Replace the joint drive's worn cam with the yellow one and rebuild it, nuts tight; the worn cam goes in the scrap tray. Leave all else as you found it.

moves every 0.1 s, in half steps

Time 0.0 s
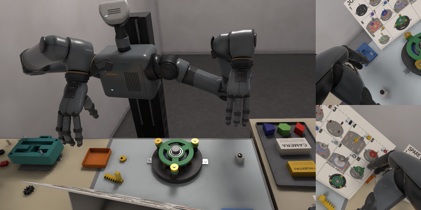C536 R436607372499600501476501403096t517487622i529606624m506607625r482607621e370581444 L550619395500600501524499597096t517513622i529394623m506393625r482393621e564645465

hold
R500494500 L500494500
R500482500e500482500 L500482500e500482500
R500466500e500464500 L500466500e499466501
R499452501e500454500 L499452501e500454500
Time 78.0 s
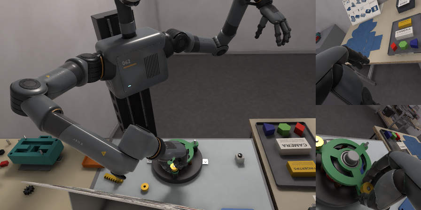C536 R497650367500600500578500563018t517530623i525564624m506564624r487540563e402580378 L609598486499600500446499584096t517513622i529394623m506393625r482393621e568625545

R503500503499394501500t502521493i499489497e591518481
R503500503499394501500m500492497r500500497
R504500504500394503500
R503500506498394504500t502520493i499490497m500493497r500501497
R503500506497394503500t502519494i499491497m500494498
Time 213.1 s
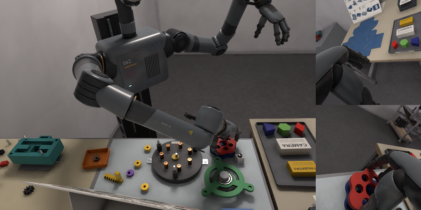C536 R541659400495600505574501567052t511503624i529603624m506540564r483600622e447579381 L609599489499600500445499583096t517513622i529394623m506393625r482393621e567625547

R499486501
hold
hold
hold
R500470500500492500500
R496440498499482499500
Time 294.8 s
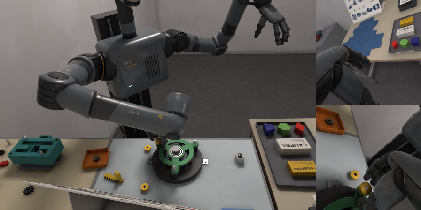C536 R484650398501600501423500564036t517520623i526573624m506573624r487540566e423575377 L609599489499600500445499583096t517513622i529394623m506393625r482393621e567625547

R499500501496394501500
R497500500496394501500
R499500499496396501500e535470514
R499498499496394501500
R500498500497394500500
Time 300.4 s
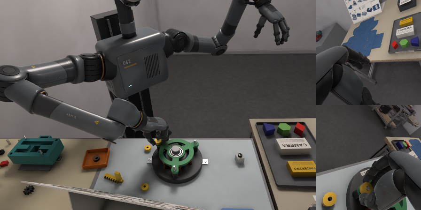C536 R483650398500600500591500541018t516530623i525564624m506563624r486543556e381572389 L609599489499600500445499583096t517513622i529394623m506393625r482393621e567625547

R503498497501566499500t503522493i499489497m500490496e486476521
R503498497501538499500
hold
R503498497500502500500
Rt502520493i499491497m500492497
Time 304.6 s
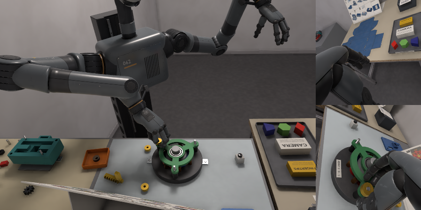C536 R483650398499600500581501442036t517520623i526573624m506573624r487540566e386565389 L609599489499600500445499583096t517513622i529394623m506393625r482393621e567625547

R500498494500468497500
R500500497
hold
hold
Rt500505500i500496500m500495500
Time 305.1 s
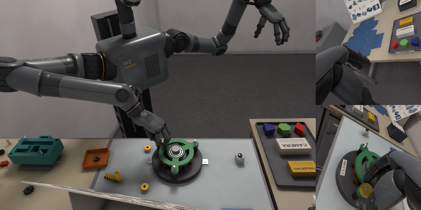C536 R484650398500600500589500454036t517520623i526573624m506573624r487540566e382566391 L609599489499600500445499583096t517513622i529394623m506393625r482393621e567625547

R500502500500504500500t500510500i499490500m500490500
R501502499500506500500t500510498i500496499m500496499r500500499
R500500500501510501500t499500500i500500501m500499500r500500501
R500500500501522501500t500498500i500498500m500497500
R501500501500536500500t501511498i500495499m500494499r500500499
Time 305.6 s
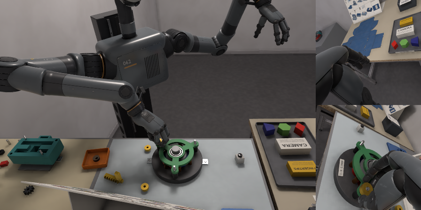C536 R484650398500600500582500442023t517526623i525566625m506565624r487540567e384566390 L609599489499600500445499583096t517513622i529394623m506393625r482393621e567625547

R501500501500562500500t503528491i499486496m500487495r500500497e562480473
R500502503501586501500t505541481i498480493m500481491
R501500501501598501500r500500497
R503500500500602500500t506536483i498480493m500480491r500500497e630488470
R500502500500604500500t507533485i499482493m500481491r500500497
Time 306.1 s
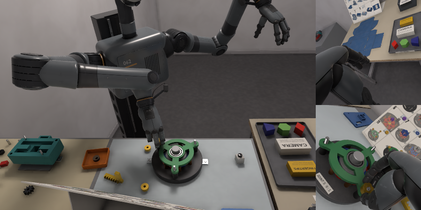C536 R484650397501600500513500401017t514531623i525564624m506565624r487540562e408562382 L609599489499600500445499583096t517513622i529394623m506393625r482393621e567625547

R499502501500606503500t507529488i499486495m500484494r500500497
R500502503503606503500t506524491i499488496m500487495r500500497
R500502503501604501500t505520493i499490497m500489496e574522494
R498502504501604501500t505517495i499491498m500490497r500501498e558512501
R498502504501604501500t504515495m500490496r500501498e544506503
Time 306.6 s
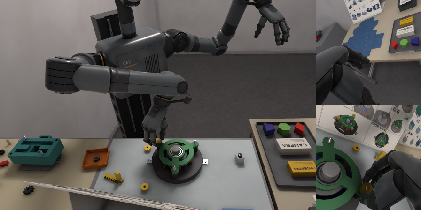C536 R484650397500600499426500433018t517530623i525566625m506565624r487541558e431566380 L609599488499600500445499583096t517513622i529394623m506393625r482393621e567625547

R500502503503606500500t503514496
R500502503503606500500t501514496i499490497m500491497r500501499
R500502503503606500500t501517495i499488496m500490496e493526490
R500502503504604499500t501519494m500490496r500501499
R500502503503604497500t501520493
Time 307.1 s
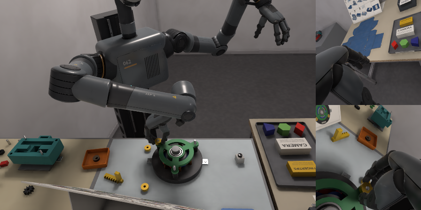C536 R484650397500600500403500524018t518529623i525565624m506563624r486542557e432571379 L609599488499600500445499583096t517513622i529394623m506393625r482393621e567625547

R500502503501604499500t501521493m500490496
R500500503503604500500i499489497e449512492
R501500504503604497500t502522492e434516493
R501500504503604497500
R501500501503604497500
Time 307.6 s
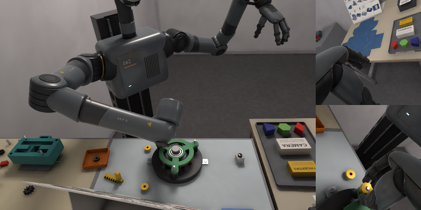C536 R483650397499600500465500594018t516529623i525564624m506563624r486542556e417576376 L609599488499600500445499583096t517513622i529394623m506393625r482393621e567625547

R501500501501606499500
R503500500501600499500
R503500500503566497500t504519495i499492498m500492497
R503500500500526497500t505520493i499491497m500491496
Rt506519494i499492497
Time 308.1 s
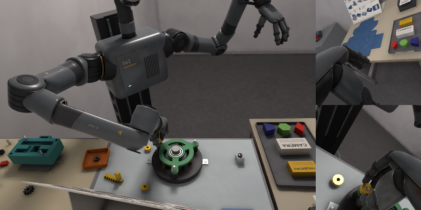C536 R483650398500600500523500597018t514529623i525563624m506563624r486542556e400576379 L608598489499600500445499583096t517513622i529394623m506393625r482393621e567625547

Rt506518495i499493498m500492497
Rt505514497i500495499m500494498
Rt502506499i500498500m500498500
Rt499500500i500500499m500501500
Rt500499500i500501500m500501500
Rt500499500i500501500m500502500
Rt500498500i500502500m500503500
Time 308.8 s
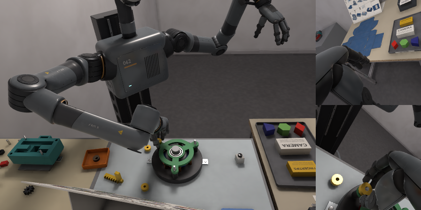C536 R484650398500600500523500597022t514526623i525566624m506565624r486542556e400576379 L609599489499600500445499583096t517513622i529394623m506393625r482393621e567625547

Rt500495500i500505500m500506500r500500501
Rt502493500i501508500m500507500r500499505
R500500500t502495500i501506500r500497506
Rt502498500i500502500r500498507
Rr500499505
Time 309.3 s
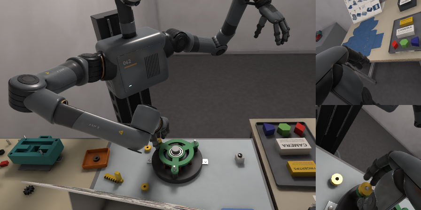C536 R484650398500600500522500597036t516520623i526573624m506572624r487540562e400576379 L609599489499600500445499583096t517513622i529394623m506393625r482393621e567625547

Rr500500504
hold
hold
Rt501505500i500496500m500495500
R499500501500502500500t501511500i499491500m500490500
R499498501500506500500t501505500i500499500m500498500
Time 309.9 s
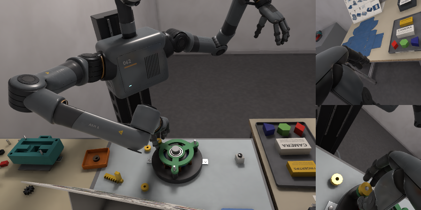C536 R484650398500600500522500597031t517523623i526570624m506570624r487540566e400576379 L609599489499600500445499583096t517513622i529394623m506393625r482393621e567625547

R497498500500510500500t502518495i499492498m500492497r500501498
R496500501501520499500t503531487i499486495m500487493r500500497
R497500503503536500500t505540480i498480493m500482491r500500497
R497498503501566501500t506538481m500485493r500500497e449488525
R496498504500592500500i498479493m500484494r500500497
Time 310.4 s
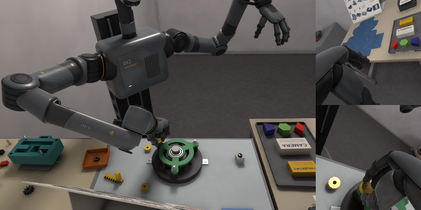C536 R483650397499600500551500586016t512532622i525565624m506563622r487540563e392575382 L609599488499600500445499583096t517513622i529394623m506393625r482393621e567625547

R497496503499604499500t511537482m500484493r500500497
R499496501500600497500t514536483i498481493r500500497
R500496500502564496500t515532485i499484494m500484493
Rt516529488i499486495m500486494r500501497
R501496499500506500500t515526490i499488496m500488495
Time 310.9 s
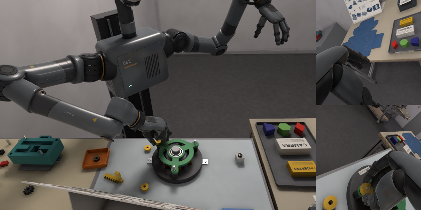C536 R483650398500600500593500537017t511531622i525564624m506565623r487541559e380572390 L609599489499600500445499583096t517513622i529394623m506393625r482393621e567625547

R501498499t513524492i499490497m500489496
Rt512523492r500501499
Rt508517495i499493498m500492497
Rt501506498i500498499m500497499
R500498497500500500500t498500500i500501500m500500499r500499501
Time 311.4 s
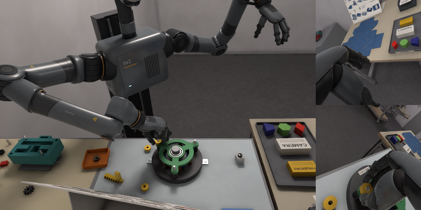C536 R483650398500600500593500537019t514529623i525565624m506566624r487542557e380572390 L609599489499600500445499583096t517513622i529394623m506393625r482393621e567625547

R500496497500496500500t498499500i500501500m500501500
R500498497500492500500t499499500i500501500m500501500
R500500500500480500500t500499500i500502500m500502500
R500500500500464500500t501494500i501505500m500506500r500500501
R500502500499438501500t502492500i501508500m500507500r500499505e536502475
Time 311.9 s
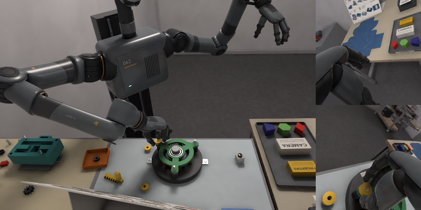C536 R483649398500600500583500556029t514525623i526570624m506570624r487541558e382573388 L609599489499600500445499583096t517513622i529394623m506393625r482393621e567625547

R500502500499414501500t502494500i501506500m500504500r500499506
R501500501499402501500t502497500i500501500r500499506
R503502503499398501500m500500501r500500504
R501502501500400503500r500500503
R500500503500398503500
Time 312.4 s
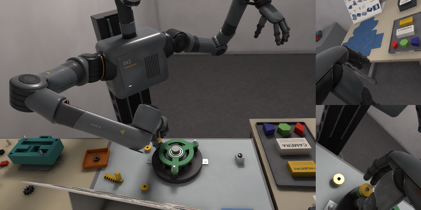C536 R483649398500600500506500600036t516520623i526573624m506573625r487540566e401576379 L609599489499600500445499583096t517513622i529394623m506393625r482393621e567625547

R500500503499400501500e588502481
R501500501499406501500t501500501
R501500501499442501500
R500500500499480501500
hold
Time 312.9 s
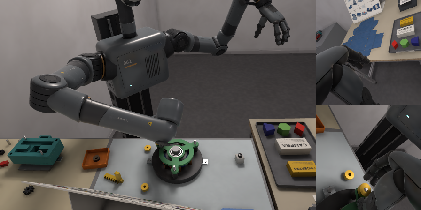C536 R483649398500600501454499589036t517520624i526573624m506573625r487540566e416577376 L609599489499600500445499583096t517513622i529394623m506393625r482393621e567625547

R497500500
hold
hold
hold
R501500501
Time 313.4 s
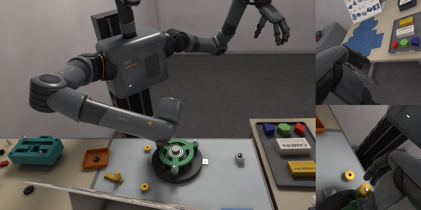C536 R483649398500600500454500589036t517520624i526573624m506573625r487540566e416577376 L609599489499600500445499583096t517513622i529394623m506393625r482393621e567625547

hold
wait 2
R499500499t500506500i500496501m500494500
Ri499490501m500489500
R497502497500504500500t500506499m500494499
R497502497500510500500t500503500m500495500
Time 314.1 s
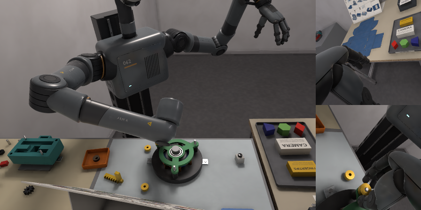C536 R483650398500600500455500589023t517525624i525565625m506565625r487540566e416577376 L609599489499600500445499583096t517513622i529394623m506393625r482393621e567625547

R499500499500522500500t501510497i500496498m500497498r500500499
R497500497500536500500t503522493i499490496m500491496r500500498
R497502497500566500500t504533487i499484494m500486493r500500497e446494509
R496500496501592499500t505527490i499486495m500488495r500500497
R496498496501604499500t508530488i499484494m500487494r500500497
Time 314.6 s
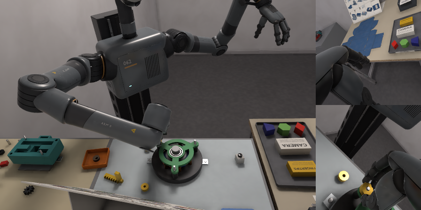C536 R483650397499600500501500600017t512530622i525563624m506564624r487540563e405576378 L609599489499600500445499583096t517513622i529394623m506393625r482393621e567625547

R499498496500602497500t510532487i499484494m500484493r500500497
R502500496500564497500t511530488i499486495m500482492r500500497
Rt512529489i499487496r500500497
R509500492500506500500t508525490i499491496m500482492r500501497
Rt507523491i499492497m500484493
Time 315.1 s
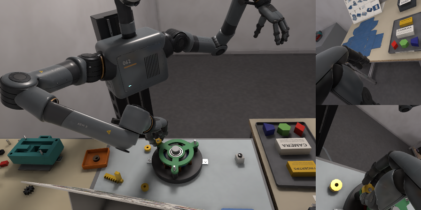C536 R482650398499600501546500589016t515531622i525560624m506566625r487540559e393576382 L609598489499600500445500583096t517513622i529394623m506393625r482393621e567625547

Rt506521492i499493497
Rt505516495i500495498m500488495r500501499
Rt502505499i500498500m500495499r500500501
Rt500499500i500501500m500500501
Rt500499500m500501500r500499501
Rt500498500i500501500m500501500
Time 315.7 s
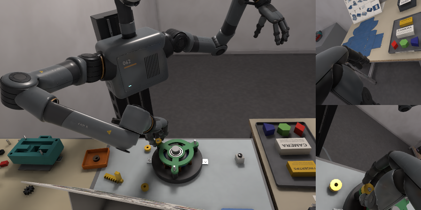C536 R482650398500600501547500588021t515529623i525564624m506568625r487541559e393576382 L609598489499600500445500583096t517513622i529394623m506393625r482393621e567625547

R505500493t500498500i500501500m500502499
Rt500494500i500504500m500505500r500500501
Rt501493501i501507500r500500504
Ri501507500r500500506
R500500500r500500506
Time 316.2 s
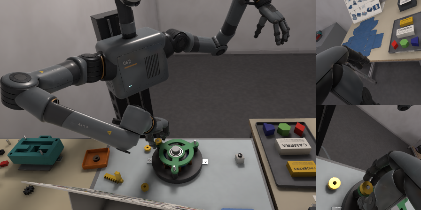C536 R483650397500600500547500588034t516522623i526572625m506573625r487540562e393575382 L609599489499600500444499583096t517513622i529394623m506393625r482393621e567625547

Ri500502500
Rr500500502
Ri500499500
Rr500500501
hold
Rt500503500i500498500m500496500
R500500500500502500500t500509500i499492500m500491500
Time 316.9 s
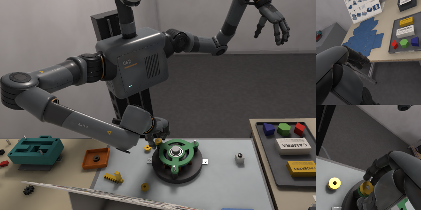C536 R483650397500600500547500588035t517521624i526573625m506573625r487540567e393575382 L609599489499600500445499583096t517513622i529394623m506393625r482393621e567625547

R501500501t501504499i500498500m500498499
R500500503500504500500t502518496i499491498m500492497r500500498
R500500503500510500500t500503500i500500499m500499500r500499500
R500500503500522500500t500497500i500501500m500501500r500500501
R500498503500536500500t501513496i499493499m500494498r500500499
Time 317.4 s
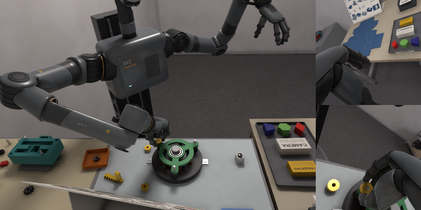C536 R483650398500600500555500583022t517528623i525568624m506567624r487540567e391575383 L609599489499600500445499583096t517513622i529394623m506393625r482393621e567625547

R500500503500564500500t504530488i499484496m500486494r500500497
R500500503500588497500t505539481i498480493m500481491
R499498501500590497500m500483492r500500497e450476541
R500496500501580499500t509539481i498480493m500481492r500500497
R504496499501568499500m500479491r500500497
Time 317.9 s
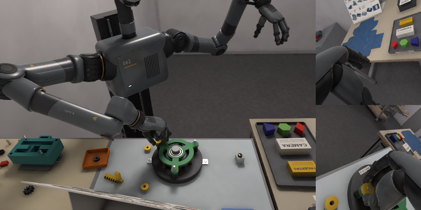C536 R483650399499600500596501528016t509532621i525563623m506566624r487540562e379571391 L609599489499600500445499583096t517513622i529394623m506393625r482393621e567625547

R504496496500542497500t515536483i499483494m500479491r500500497
Rt518534485i499488495m500482492r500500497
Rt519529489i499492497m500486494
Rt519524492i499494498m500488496r500501498
Rt512516496i500495499m500492498
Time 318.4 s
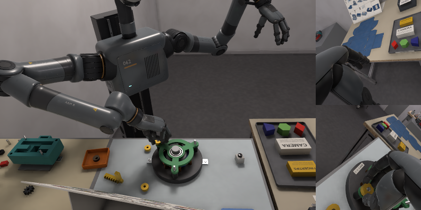C536 R483650399501600500599499511017t511530622i525563624m506566624r487540558e378569393 L609599489499600500445499583096t517513622i529394623m506393625r482393621e567625547

R502496496t500506498i500497499m500497499r500500501
R500496497501500501500t495501499i500499499m500500499
R499498499501496501500t496500499i500499499m500502499
R499498499499490501500t498499499i500500499m500503499
R499500499499478501500t499498499i500501499m500503500
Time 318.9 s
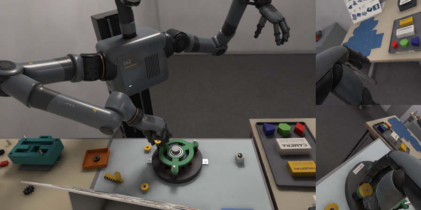C536 R483650398500600500599500515021t507529622i525566624m506567623r487540559e378570392 L609599489499600500445499583096t517513622i529394623m506393625r482393621e567625547

R499500499500464500500t501492500i500505500m500506501r500500502
R499502499499438501500t505492501i501509501m500506501r500500504
R500502500499416501500t507494502i501509501m500504501r500500505e542510466
R503502500500406500500t507498502i500503501r500500505
R503500500500404500500i500499500
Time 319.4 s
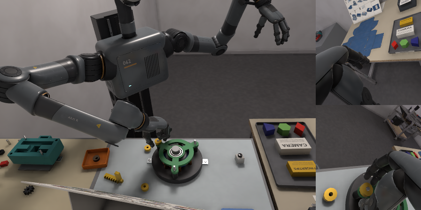C536 R483650398500600500572500569038t514520623i526575624m506574625r487540564e386573386 L609599489499600500445499583096t517513622i529394623m506393625r482393621e567625547

R501500501499406501500m500499500r500500502
R501500501499406501500t501500500i500499500
R500502503499404501500t501500500e583502472
R501502501499404501500
R501500501499406501500
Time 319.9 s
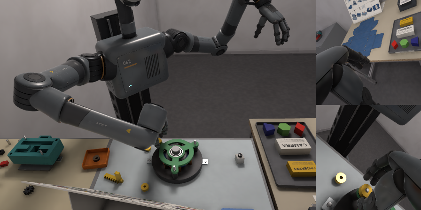C536 R483650398500600501492499600036t516520624i526573625m506573625r487540566e407575378 L609599489499600500445499583096t517513622i529394623m506393625r482393621e567625547

R500500500497414500500
R499500499497448500500
hold
R497502500499498501500
hold
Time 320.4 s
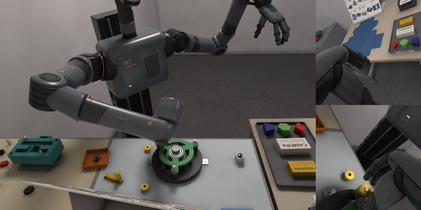C536 R483650398500600501453499588036t517520624i526573625m506573625r487540566e417576376 L609599489499600500445499583096t517513622i529394623m506393625r482393621e567625547

R500500500t500504500i500497500m500496500
R501500499t500510500i499491500m500491500
R499500499499502501500t500505499i500498500m500498499
R497502497500506500500t502519495i499491498m500492497r500500498
R497502497500512500500t504532487i499486495m500487494r500500497
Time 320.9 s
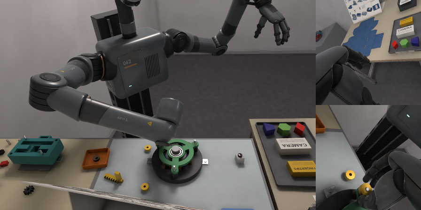C536 R483650398500600500455500589023t516527623i525567624m506567624r487540566e417576376 L609599489499600500445499583096t517513622i529394623m506393625r482393621e567625547

R496500498500522500500t506540481i498481493m500482492r500500497
R496500501500538500500r500500497
R494500500500568500500t508538481i498481493m500483492r500500497e443494509
R496498498501594499500r500500497
R496498498501608499500t512537482r500500497
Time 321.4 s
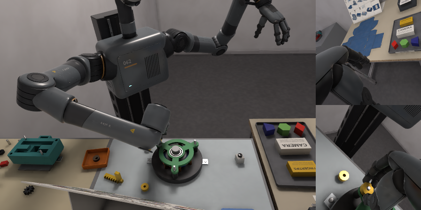C536 R483650397500600500502500600015t509532621i525564623m506564623r487540561e405575378 L609599489499600500445499583096t517513622i529394623m506393625r482393621e567625547

R494498497501600499500t514534484i499482494m500484493
R496498496501562499500t517531487i499484495m500485494r500501498
Rt519527489i499486495m500487495r500501498
Rt512522492i499487496m500492497
Rt510518494i499489496m500495498r500501499 L496496498
